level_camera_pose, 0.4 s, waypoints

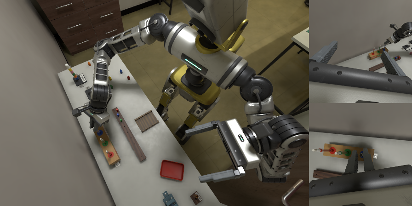R -261 681 196, -33 85 -40, -78 0 63, 14. L 119 391 48, -93 31 -19, -10 30 95, 110. Base. Camera 1634, 3 90 43, 100 -3 0
R435670299467585460422500563014 L530598262407531481490530595110 B500500500

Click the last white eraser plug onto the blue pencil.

R435670299468586460422499562019
